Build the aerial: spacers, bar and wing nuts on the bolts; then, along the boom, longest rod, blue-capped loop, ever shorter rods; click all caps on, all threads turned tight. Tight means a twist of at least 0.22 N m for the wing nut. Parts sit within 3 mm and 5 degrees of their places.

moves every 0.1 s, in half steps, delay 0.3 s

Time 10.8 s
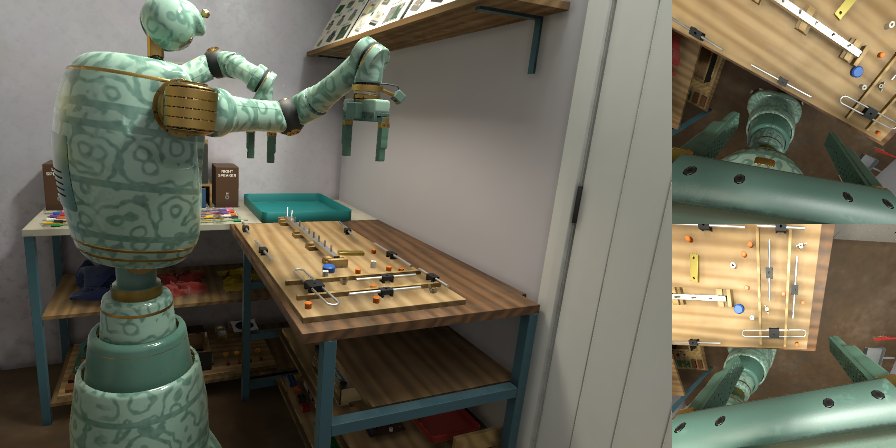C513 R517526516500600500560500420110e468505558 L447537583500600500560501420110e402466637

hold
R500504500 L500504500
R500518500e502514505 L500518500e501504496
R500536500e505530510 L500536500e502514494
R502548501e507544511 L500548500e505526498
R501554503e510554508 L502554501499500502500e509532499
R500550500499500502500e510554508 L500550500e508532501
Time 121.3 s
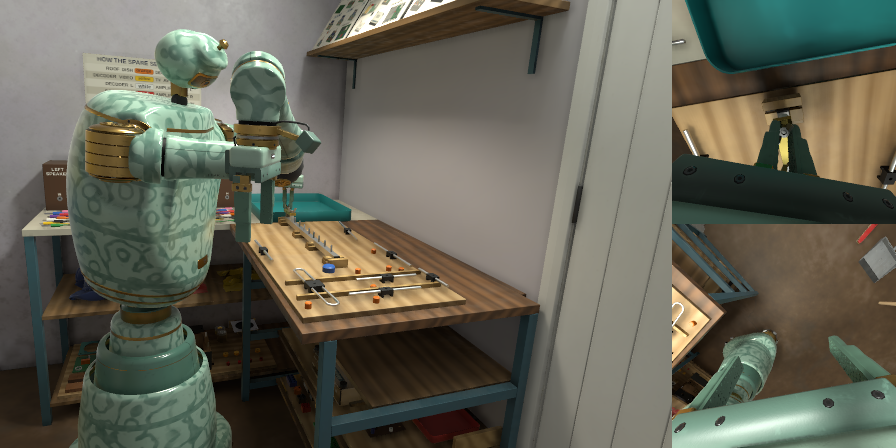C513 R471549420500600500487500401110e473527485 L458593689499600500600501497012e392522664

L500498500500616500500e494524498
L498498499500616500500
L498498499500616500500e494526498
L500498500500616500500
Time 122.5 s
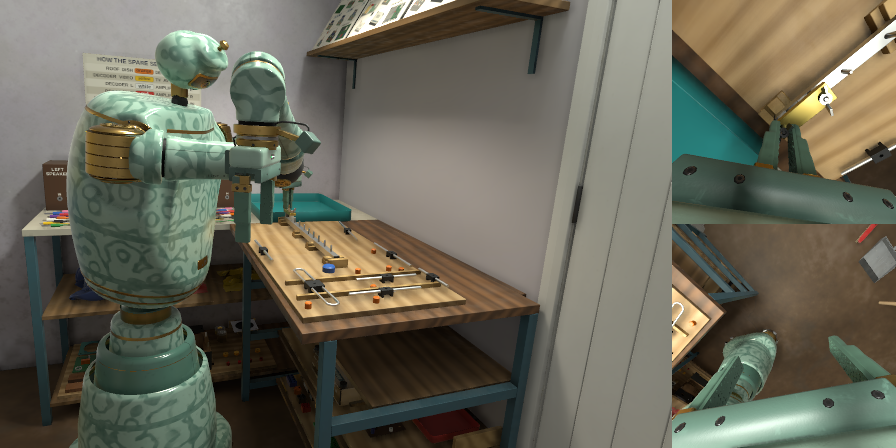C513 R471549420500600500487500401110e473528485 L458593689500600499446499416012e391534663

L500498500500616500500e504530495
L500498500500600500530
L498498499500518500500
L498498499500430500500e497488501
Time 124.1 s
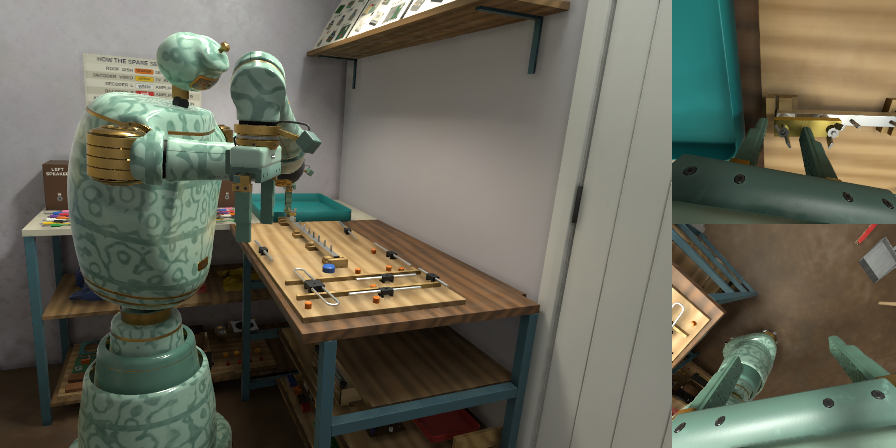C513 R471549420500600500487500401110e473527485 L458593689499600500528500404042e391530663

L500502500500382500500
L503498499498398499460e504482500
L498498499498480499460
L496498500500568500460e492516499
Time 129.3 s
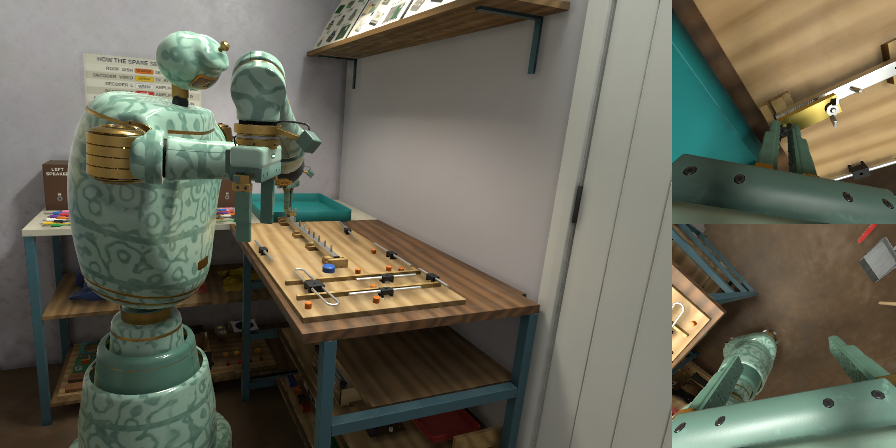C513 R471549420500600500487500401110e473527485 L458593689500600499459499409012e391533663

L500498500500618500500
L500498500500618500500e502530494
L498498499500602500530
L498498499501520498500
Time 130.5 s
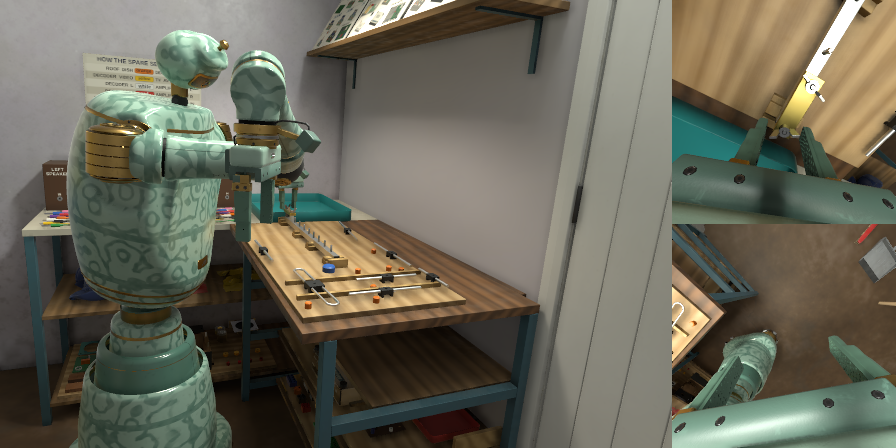C513 R471549420500600500487500401110e473527485 L458593689500600500420500440042e391537662

L501500498500382500500
L500498500499382497500e500478500
L498500499499382497500
L500498500500382500500e504480501
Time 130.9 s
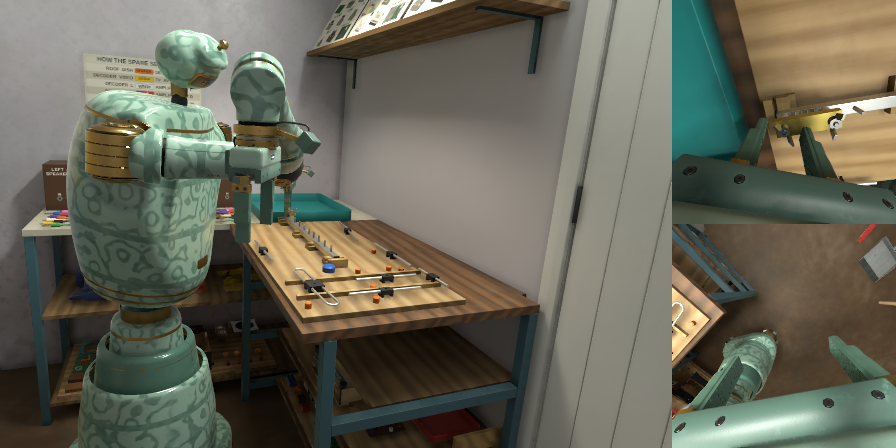C513 R471549420500600500487500401110e473527485 L458593689499600500509500400042e391531663

L500498500500382500500
L498500499500380500500e506480502
L498500499500398500460
L500498500500480500460
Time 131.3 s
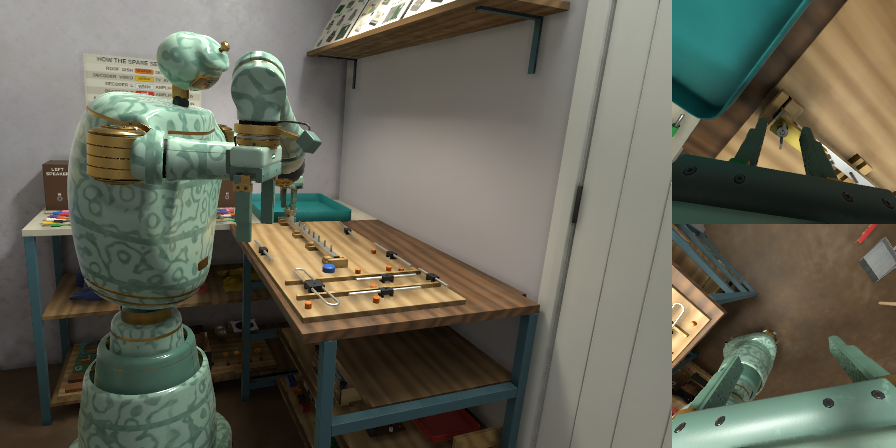C513 R471549420500600500487500401110e473527485 L458593689500600500576500435042e391526663

L498498499500570500469e496512499
L498498499498612499500e494524500
L500498500500618500500e494530500
L500498500500618500500
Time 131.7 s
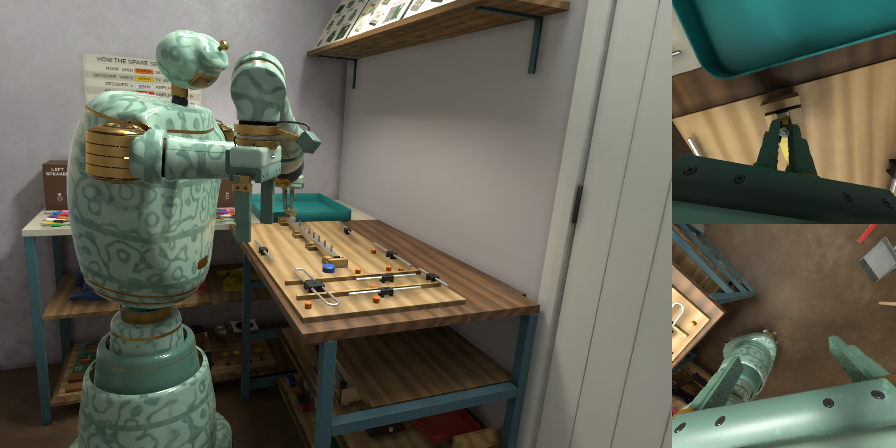C513 R471549420500600500487500401110e473527485 L458593689499600500599501488013e392522664

L498500499500620500500e497524497
L500498500500620500500
L500498500500618500500e497528497
L500498500500618500500
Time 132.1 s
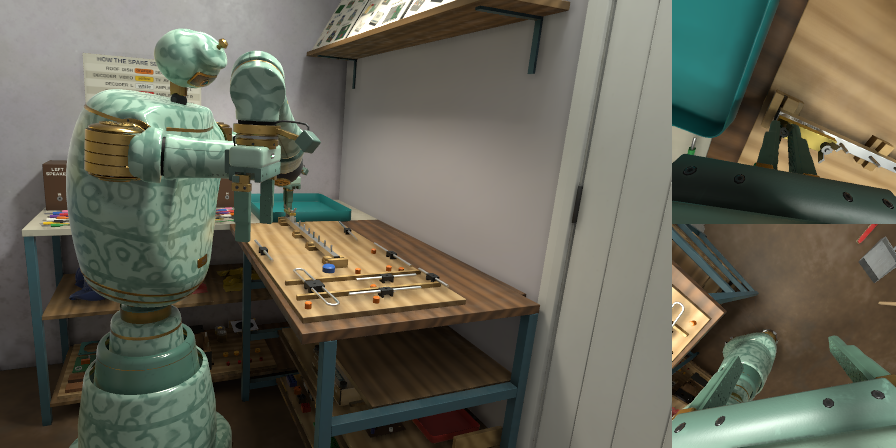C513 R471549420500600500487500401110e473527485 L458593689500600500556500417012e391528663

L498498499500618500500e499528497
L498498499500620500500
L500498500501620498500e499524497
Re498500499 L498498499501618498500e500528496
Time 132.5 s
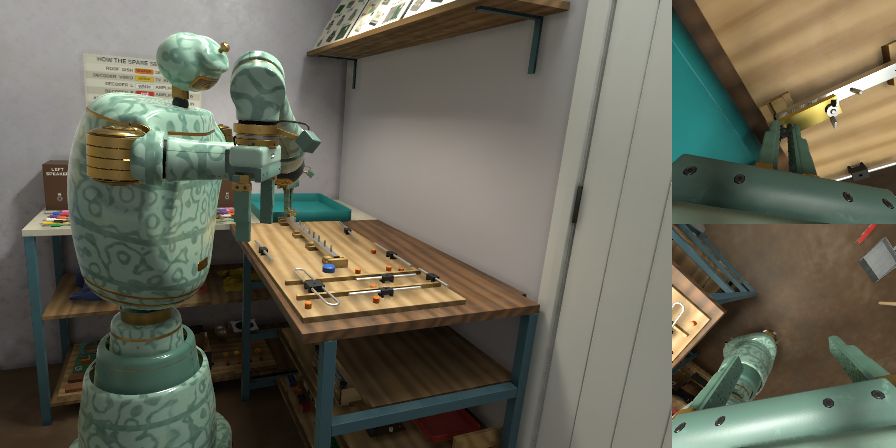C513 R471549420500600500487500401110e474527485 L458593689500600499470499405012e391533663

L498498499500618500500
L498498499500618500500e504528495
L500498500500602500530
L500498500501520498500
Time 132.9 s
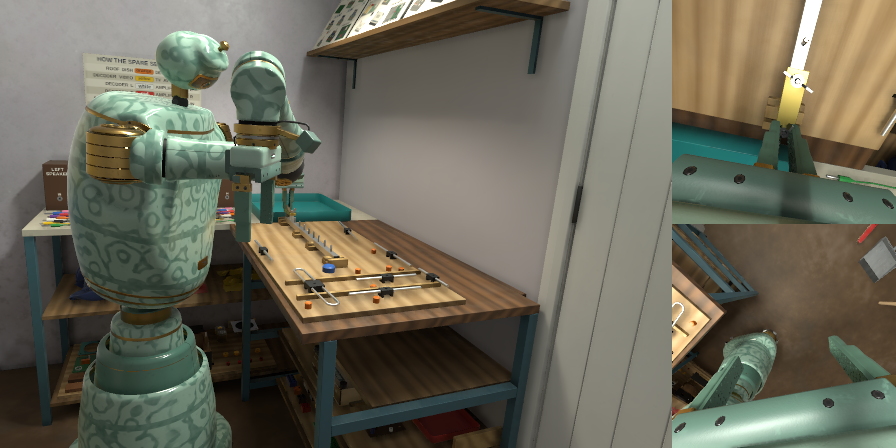C513 R471549420500600500487500401110e473527485 L458594689500600499403500474012e391539662

L498498499500432500500e497484503
L498498499500388500500
L500498500500380500500e496474505
L500500500500382500500e499480502
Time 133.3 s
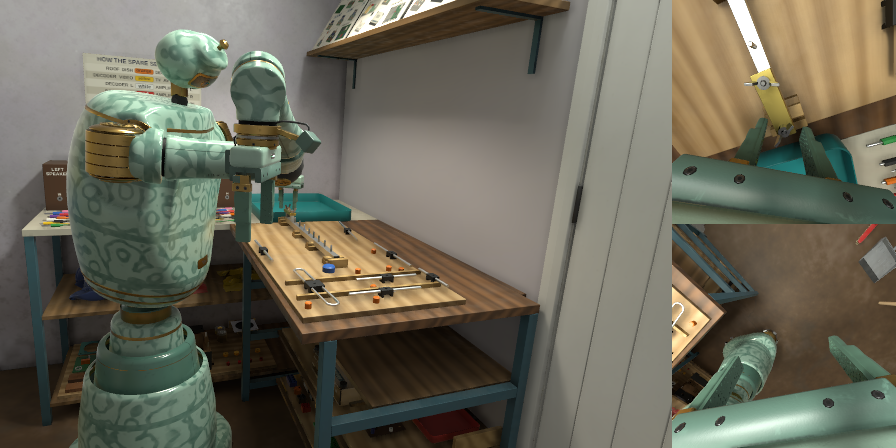C513 R471549420500600500487500401110e473527485 L458593689500600499401500513042e391542662

L500500500500382500500
L501498498500382500500e499472504
L501498498500382500500e501478503
L498500499500382500500
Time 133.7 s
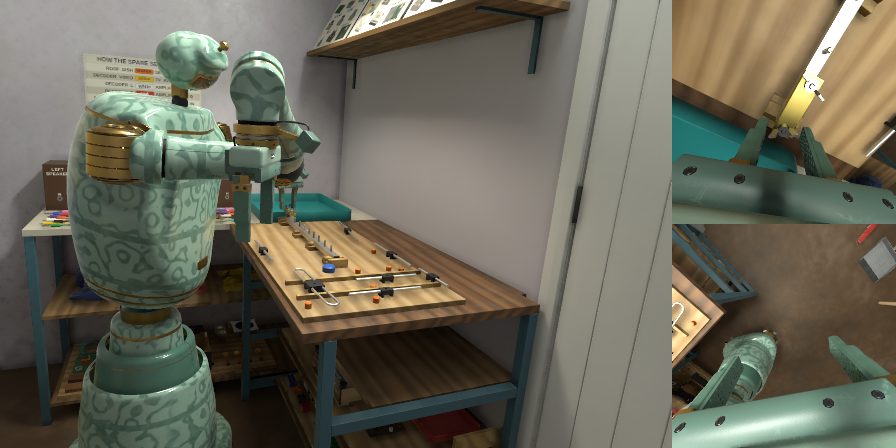C513 R471549420500600500487500401110e473527485 L458593689500600500420500440042e391537662

L500500500500382500500e502480501
L502498501500380500500
L498498499498380499500e502478501
L498498499499382497500
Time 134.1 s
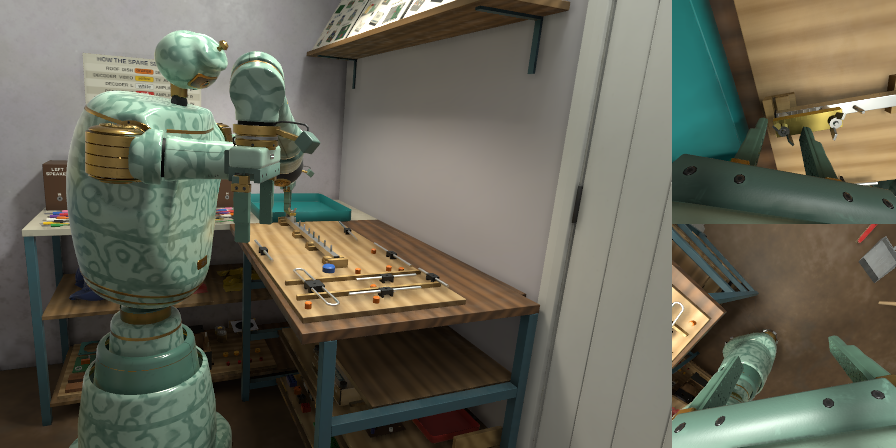C513 R471549420500600500487500401110e473527485 L458593689500600500508500400042e391531663

L498500499500382500500e502476501
L500500500500382500500
L500500500500390500460e504482501
L498500499500430500460
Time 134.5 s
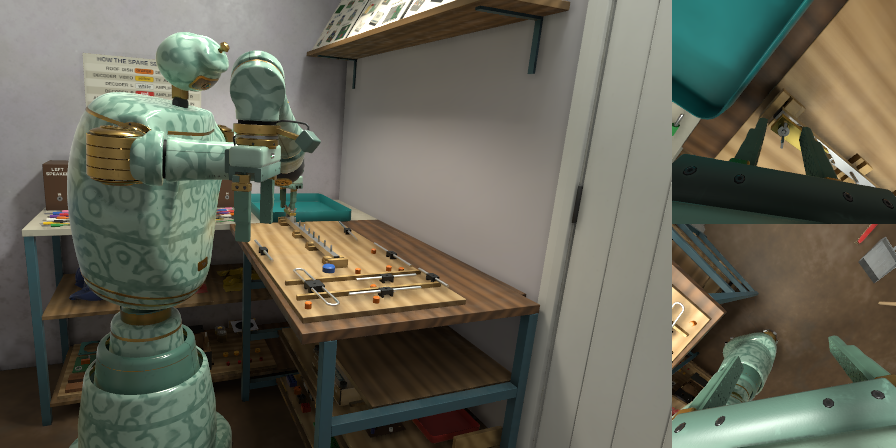C513 R471549420500600500487500401110e474527485 L458593689500600500583500444042e391526663

L498498499500476500463
hold
hold
hold
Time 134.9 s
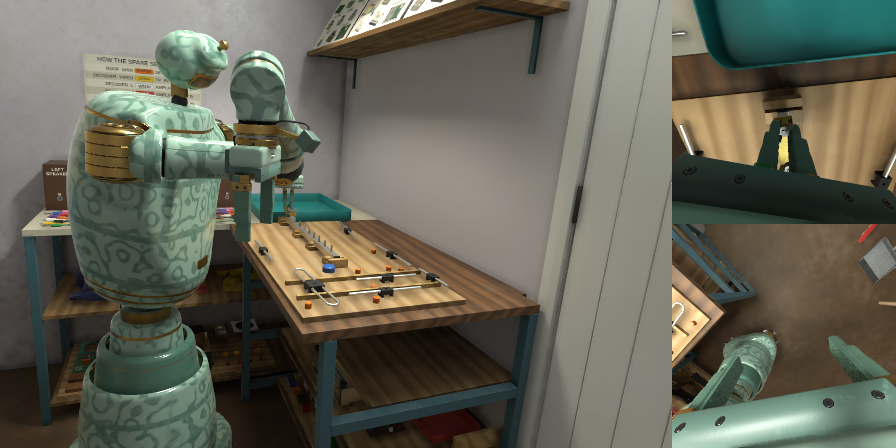C513 R471549420500600500487500401110e473527485 L458593689499600500600501504012e392522664

L500500500500550500500
L500500500500600500500e496522500
L500500500500618500500
L500498500500618500500e494524498
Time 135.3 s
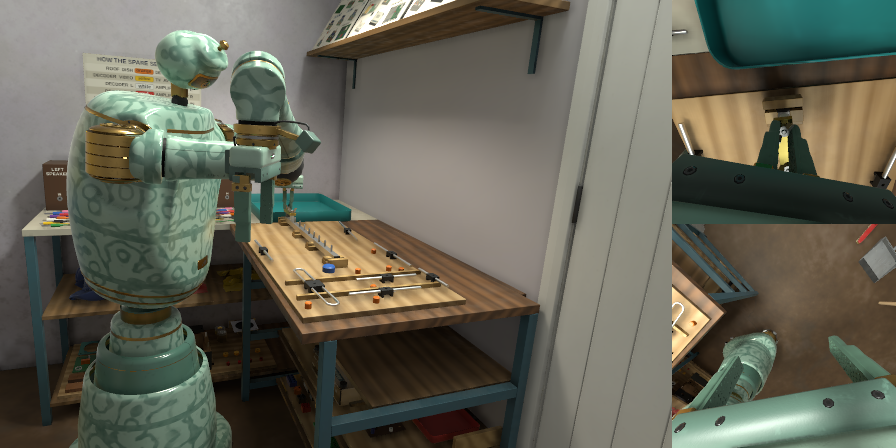C513 R471549420500600500487500401110e473527485 L458593689499600500600501505012e392522664

L498498499500618500500
L500498500500618500500e493524497
L500498500500620500500e494526498
L500498500500620500500
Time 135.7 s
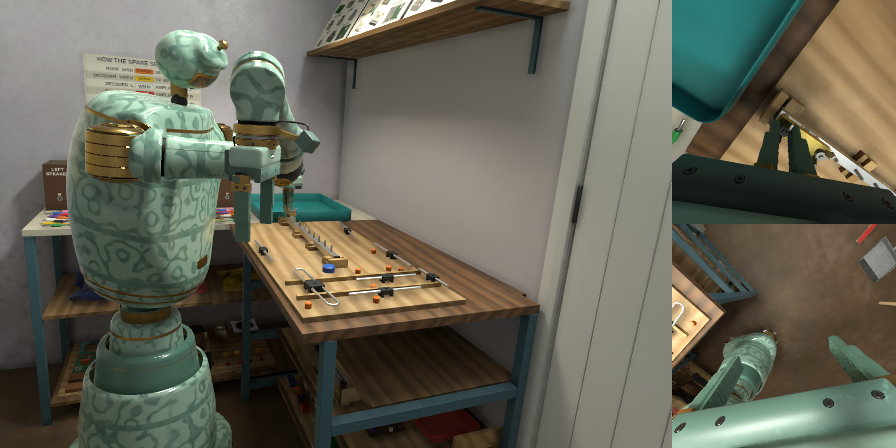C513 R471549420500600500487500401110e473527485 L458593689500600499565500424012e391526663

L500498500503618499500e495524496
L500498500503618499500e497528497
L500498500500620500500e500530496
L498498499500620500500
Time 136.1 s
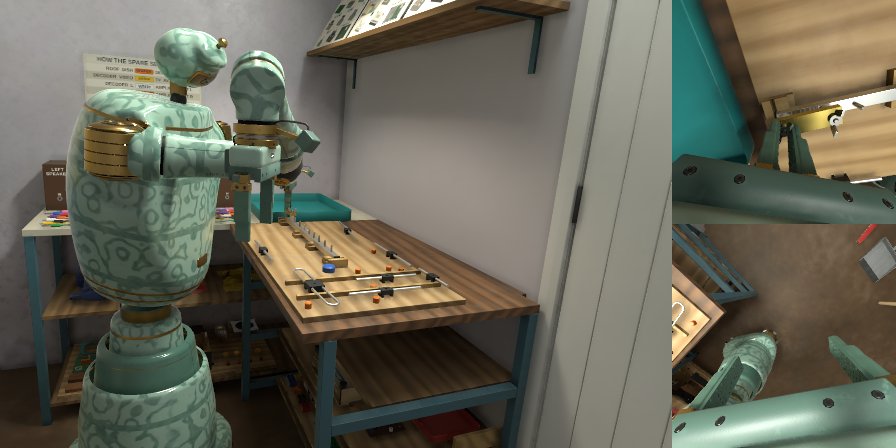C513 R471549420500600500487500401110e473527485 L458594689500600499481499402012e391531663

L498498499500618500500e502530494
L500498500500618500500
L500498500500620500500e506528496
L498498499500604500530
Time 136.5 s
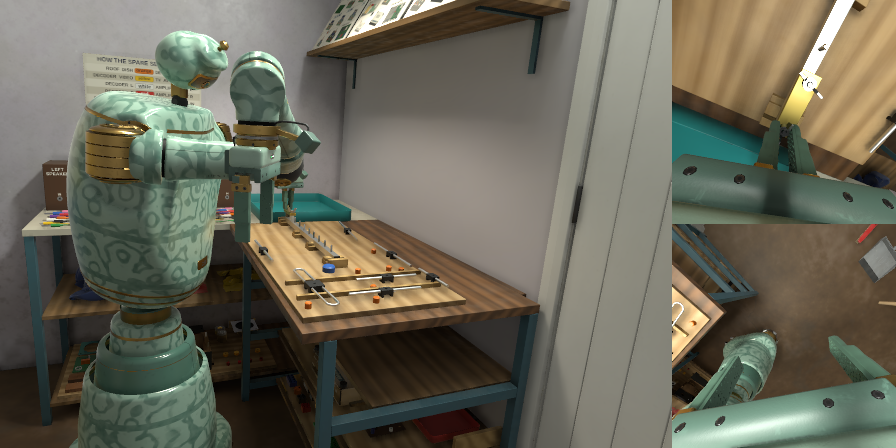C513 R471549420500600500487500401110e473527485 L458594689500600499411500454012e391537662

L501498498501520498500
L498498499500430500500e495482502
L498500499500388500500e499480504
L500500500500380500500
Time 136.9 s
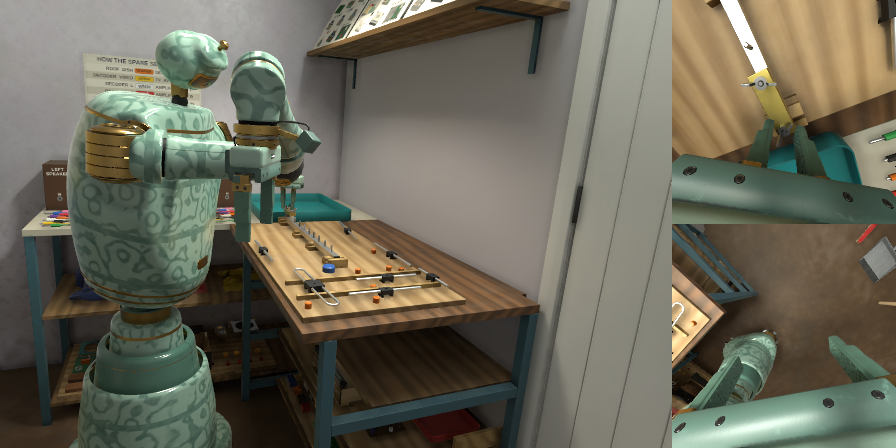C513 R471549420500600500487500401110e473527485 L458594689500600499404500528040e391543662

L500500500500382500500e498476506
L500498500500382500500
L500498500500380500500e501478503
L498500499500380500500
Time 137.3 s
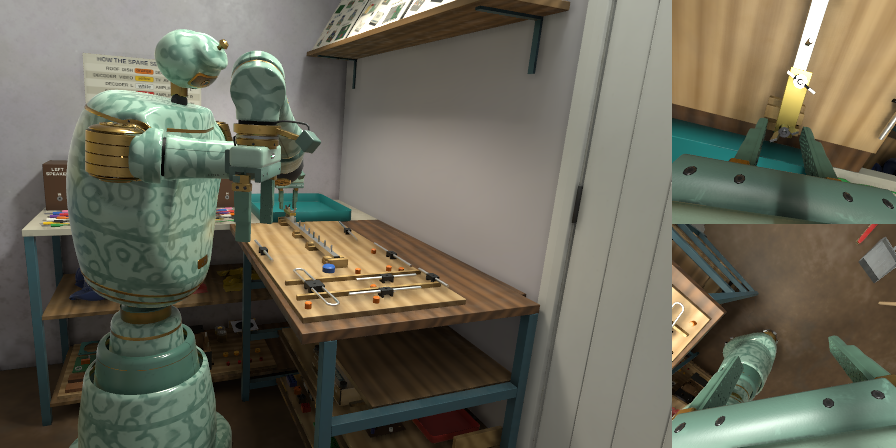C513 R471549420500600500487500401110e473527485 L458594689500600499414500450042e391538662

L500500500500382500500e499476502
L500498500500382500500
L498498499498382499500e503476503
L499500497498382499500
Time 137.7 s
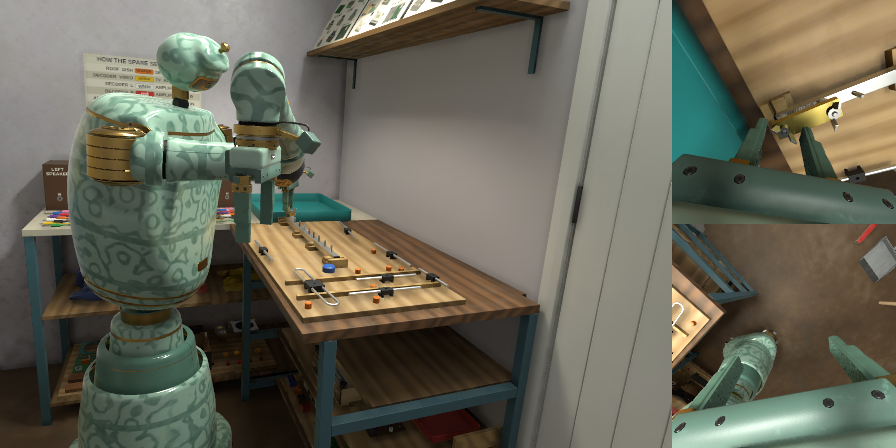C513 R471549420500600500487500401110e474527485 L458594689500600500486500401042e391533663

L500500500500382500500e502480501
L500500500500382500500
L500498500500380500500e503478499
L498498499500398500460
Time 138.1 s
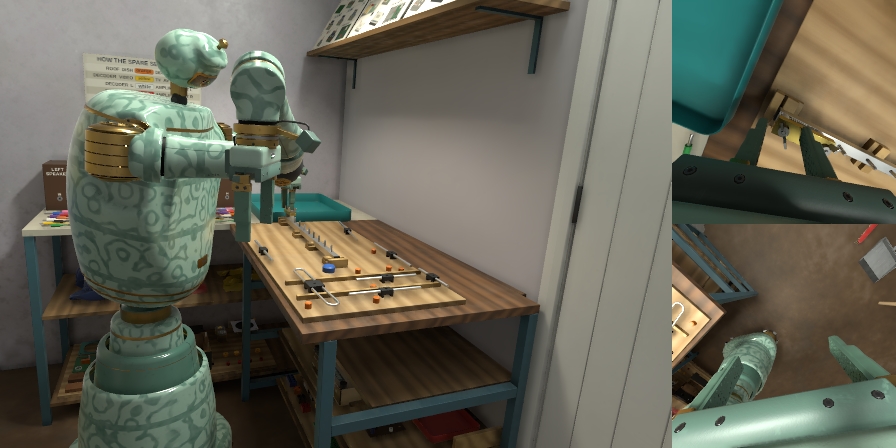C513 R471549420500600500487500401110e473527485 L458594689499600499568500427042e391527663

L498498499500482500460
L498498499500570500460e494516500
L500500500501610498500
L500498500501618498500e492526499
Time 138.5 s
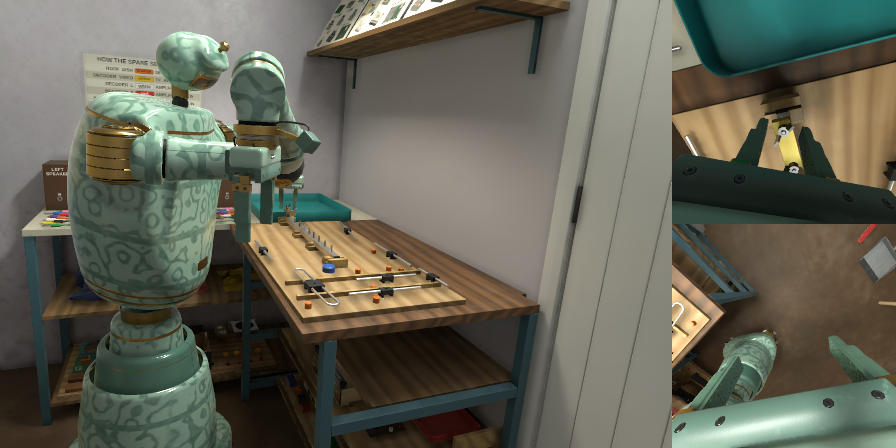C513 R471549420500600500487500401110e473527485 L458594689499600500600501493024e392522664

L498498499500620500500
L500500500500620500500e499528497
L500498500502618501500
L500498500502618501500e499528497
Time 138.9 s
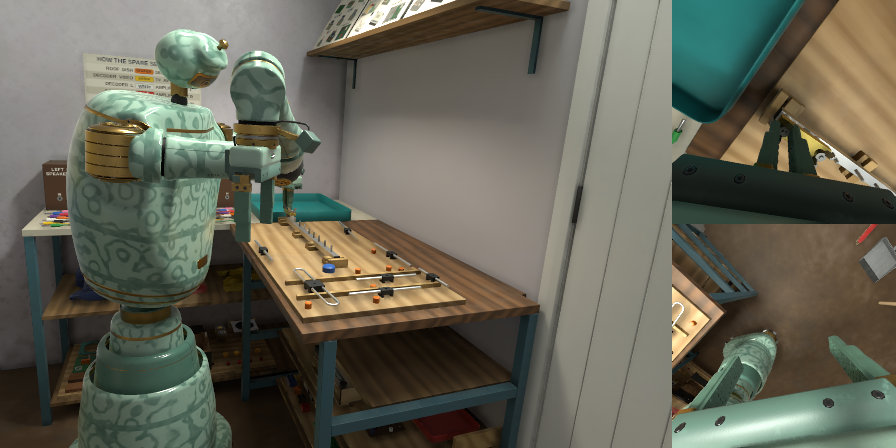C513 R471549420500600500487500401110e473527485 L458594689500600500564500423012e391526663

L500498500500620500500
L498498499500618500500e499526497
L498498499500618500500
L500498500500620500500e501526498
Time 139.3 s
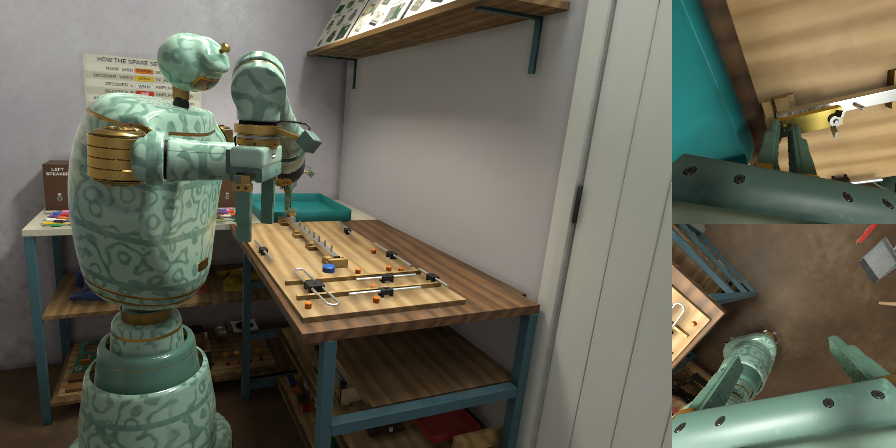C513 R471549420500600500487500401110e474527485 L458594689500600499480499402012e391532663

L500498500500620500500
Re498500499 L500498500501618498500e501528496
L498498499501618498500
L498498499500602500530e502526494
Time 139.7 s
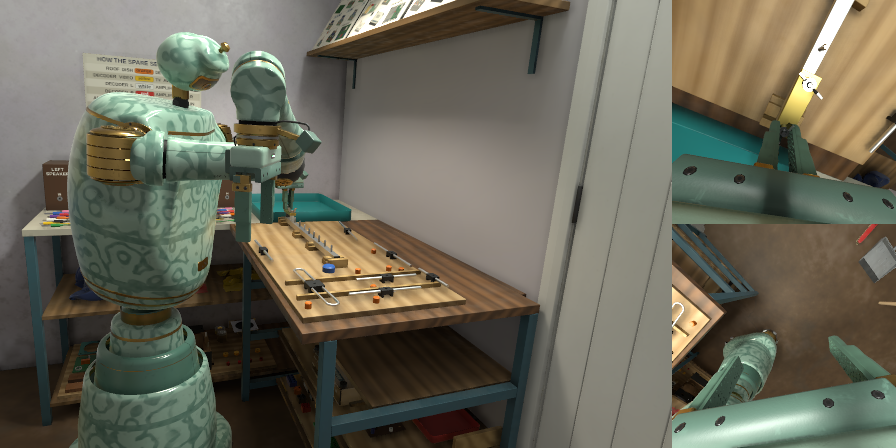C513 R471549420500600500487500401110e474527485 L458594689500600499411499454012e391537662

L498498499500520500500
L500498500500432500500e497482503
L500500500500388500500e496474505
L501500498500380500500e496474505
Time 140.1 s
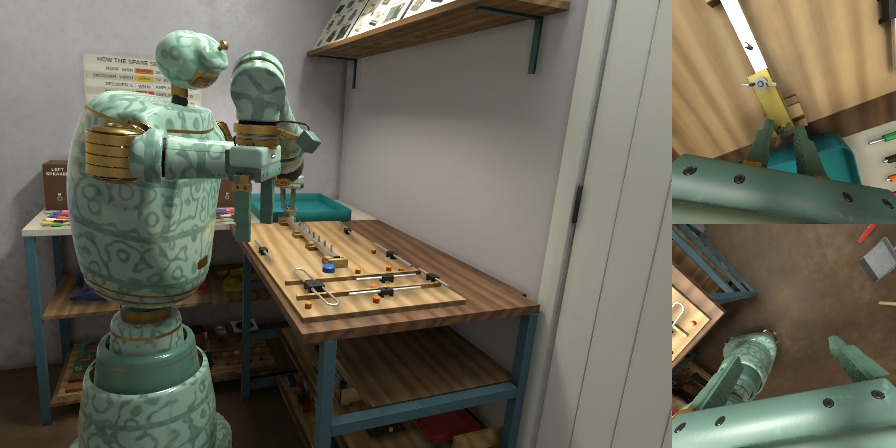C513 R471549420500600500487500401110e473527485 L458594689500600499403500525027e391543661

L500498500500382500500e499478504
L498498499500382500500
L498500499500382500500e499472504
L500500500500382500500e499476502
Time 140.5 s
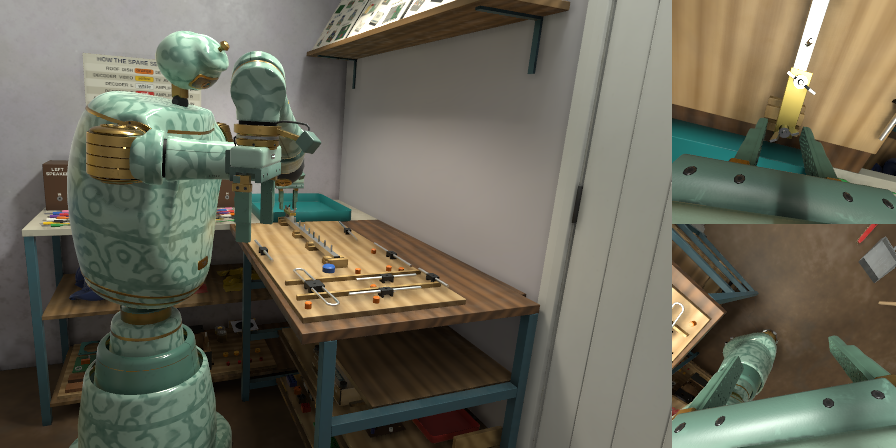C513 R471549420500600500487500401110e473527485 L458594689500600499409500459042e391538662

L500500500500380500500
L500500500498380499500e504480501
L503500499498382499500
L500498500500382500500e506478502
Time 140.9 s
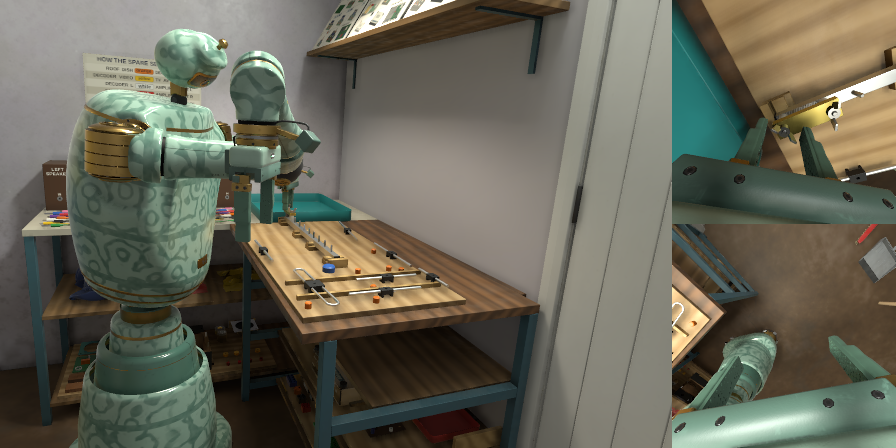C513 R471549420500600500487500401110e473527485 L458594689500600500474500403042e390532663

L498500499500382500500
L498500499500382500500e504478501
L498500499500382500500
L500498500500390500460e504482501
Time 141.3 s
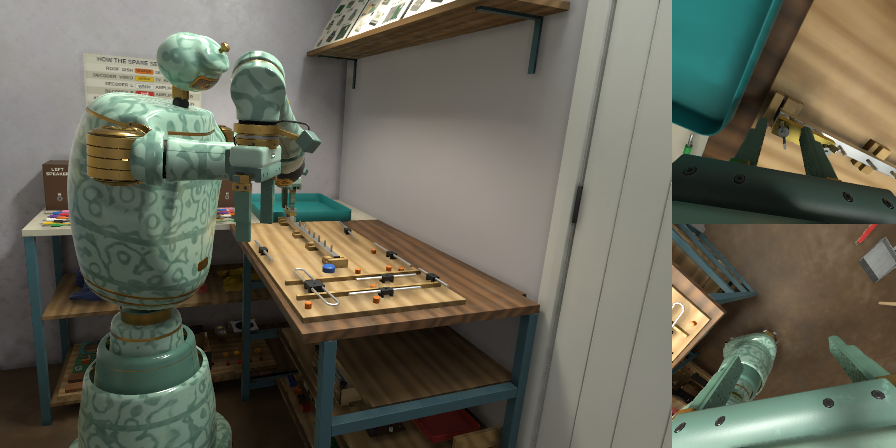C513 R471549420500600500487500401110e474527485 L458594689500600500559500420042e391527663

L500498500500430500460
L500498500500474500460
hold
L498500499
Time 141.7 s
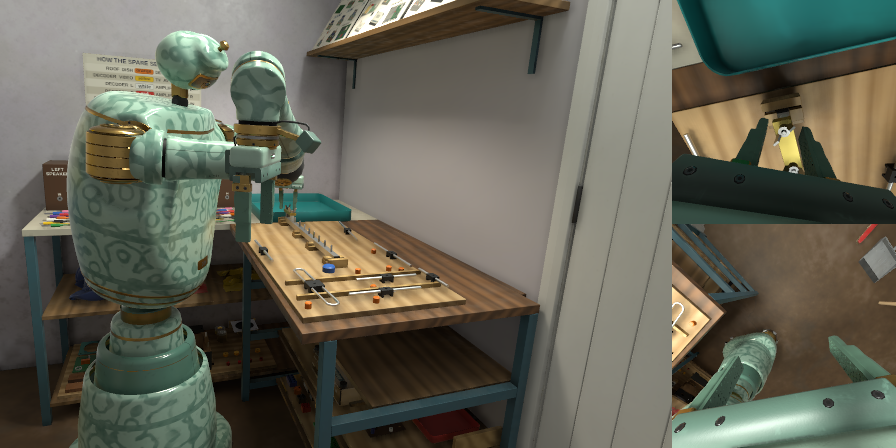C513 R471549420500600500487500401110e473527485 L458594689499600500600501493040e392522664

hold
hold
L498500499500546500500
L500500500500590500500e496516499
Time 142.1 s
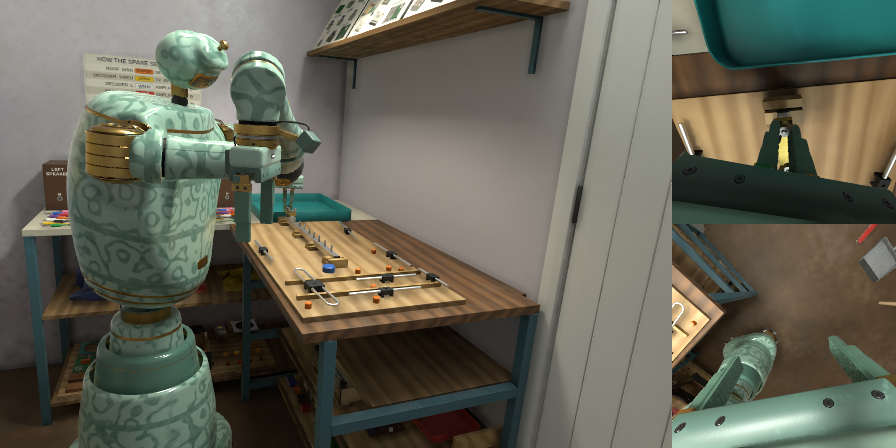C513 R471549420500600500487500401110e473527485 L458594689499600500600501505012e393522664

L500500500500604500500
L500500500500604500500e496526499
L500500500500606500500
L500500500500608500500e496524499
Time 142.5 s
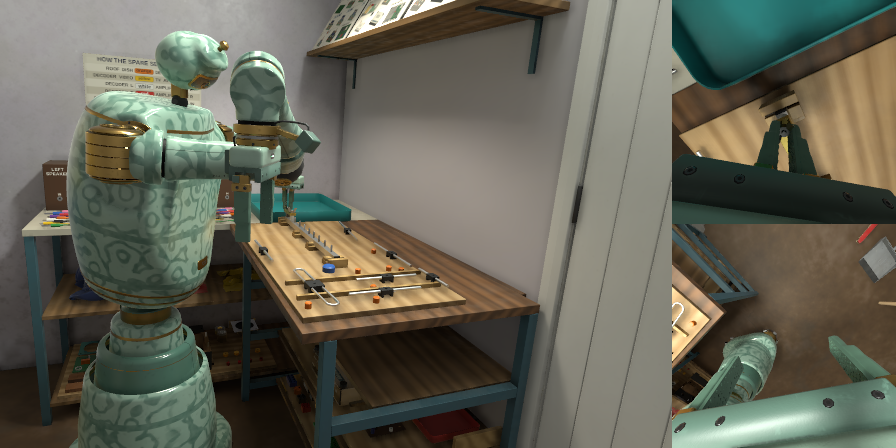C513 R471549420500600500487500401110e473527485 L458594689500600500593500463012e392523664

L500500500500606500500
L500500500500602500500e496522499
L498500499500586500500
L500500500500566500500
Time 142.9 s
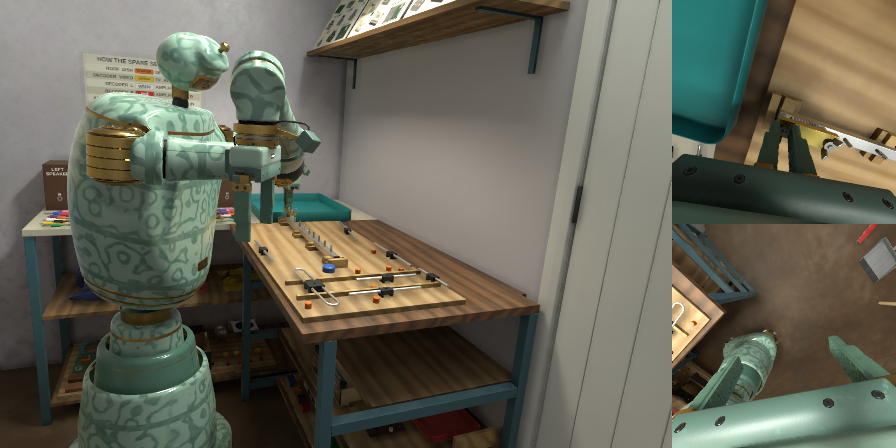C513 R471549420500600500487500401110e474527485 L458594689500600500539500408012e391528663

L498500499500544500500
L500500500500528500500e496510499
L500500500500520500500
L500500500500518500500
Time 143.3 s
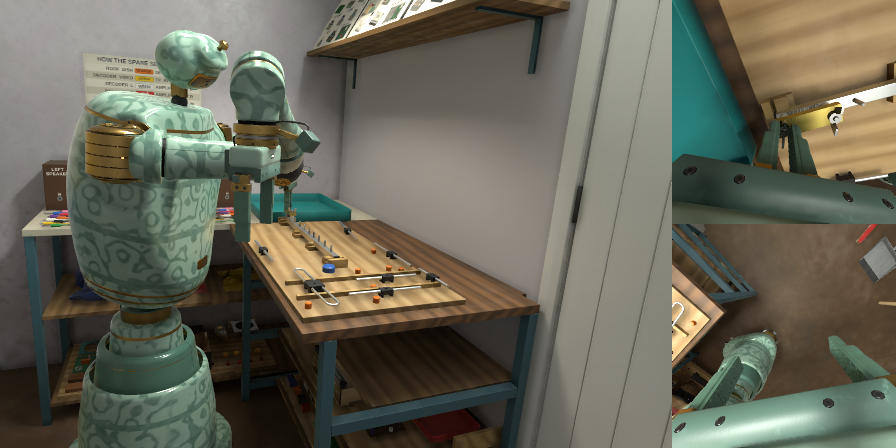C513 R471549420500600500487500401110e473527485 L458594689500600499482499402013e391531663

L498498499500516500500
L500498500500520500500
L500498500500534500500e497514497
L498498499501544498500
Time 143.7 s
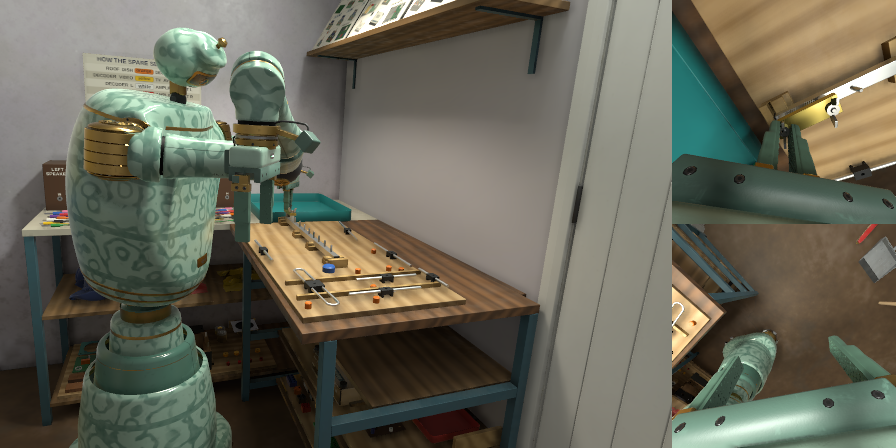C513 R471549420500600500487500401110e473527485 L458594689500600499467499406012e391533663

L498498499500532500500
L500498500500514500500
hold
hold
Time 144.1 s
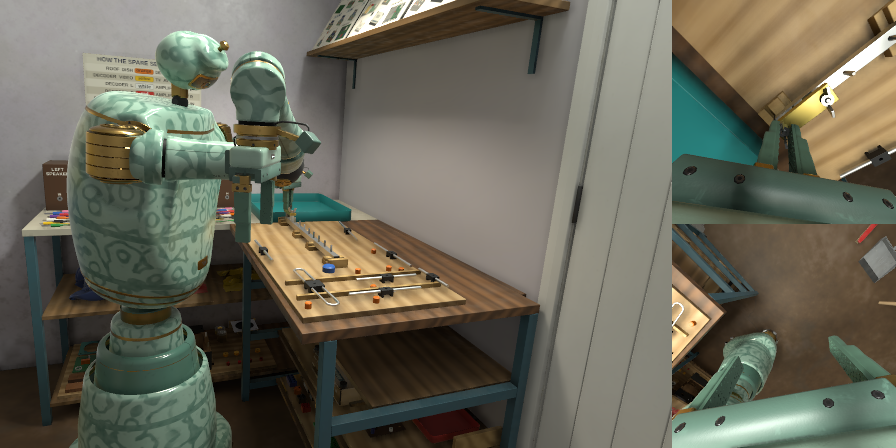C513 R471549420500600500487500401110e473527485 L458594689500600500445500416012e390535663

L498498499500502500517
hold
hold
L500500500
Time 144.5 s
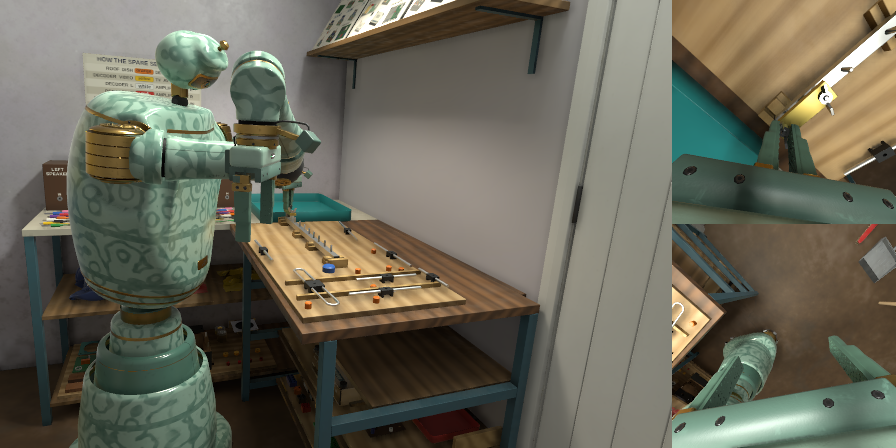C513 R471549420500600500487500401110e473527485 L458594689500600500443500418012e391535663

L500498500
L501482498
L504466495500502500491
L522456487500510500500
L545454478500520500500
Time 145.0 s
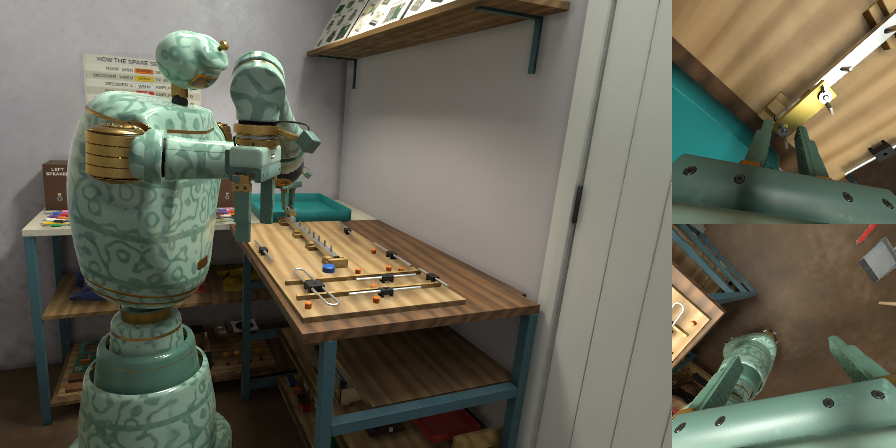C513 R471549420500600500487500401110e473527485 L458594689500600500443500418029e391535663

L568470466500526500500e557492513
L585486457500528500500
L590492455500530500500
L590494455500530500500
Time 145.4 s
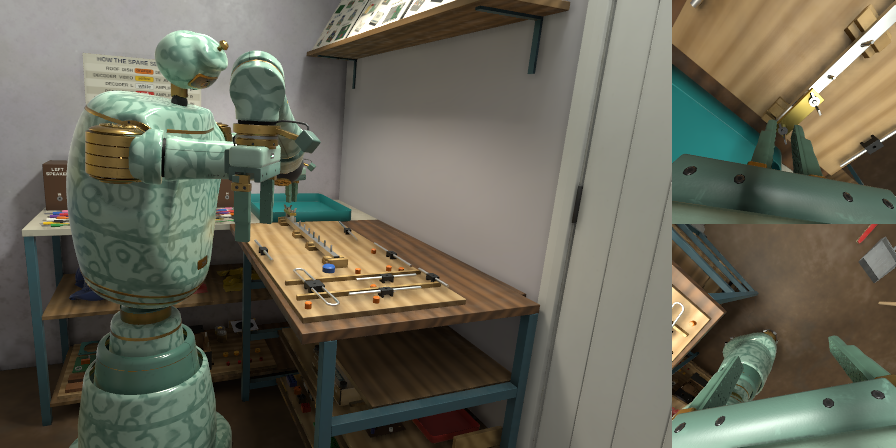C513 R471549420500600500487500401110e473527485 L463585686500600500437500423020e394531664

L589498452500530500500
L591500453501530498500
L590508455501530498500
L585520455501530498500
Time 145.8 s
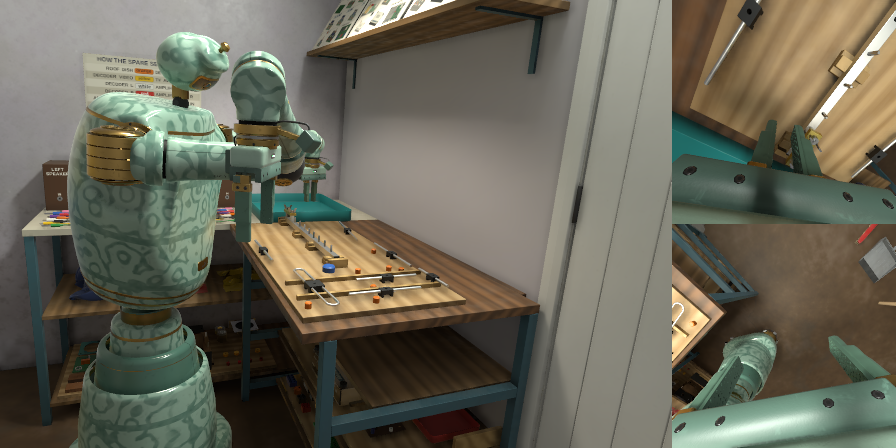C513 R471549420500600500487500401110e473527485 L480583678500600500423500436020e411529666

L580532458501528498500e579490483
L574540464501526498500e579490479
L561542470501524498500e564494477
L545540477501520498500
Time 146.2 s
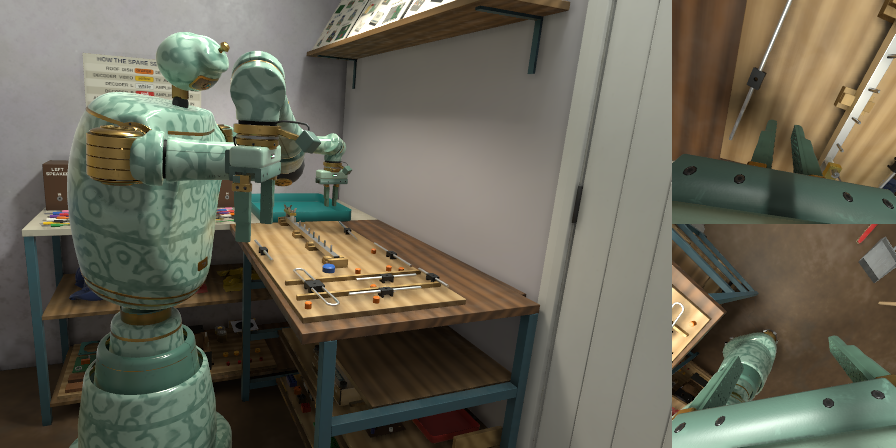C513 R471549420500600500487500401110e473527485 L501585667500600500409500458020e429527665

L532532484501514498500
L521522489501508498500
L510510495
hold
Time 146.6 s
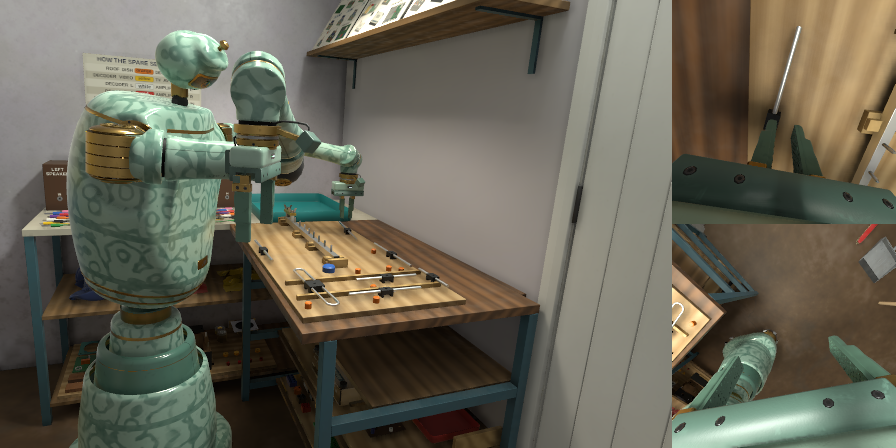C513 R471549420500600500487500401110e473527485 L514593661499600500404499473020e444526660

hold
L500498500
hold
L500506500498502499500
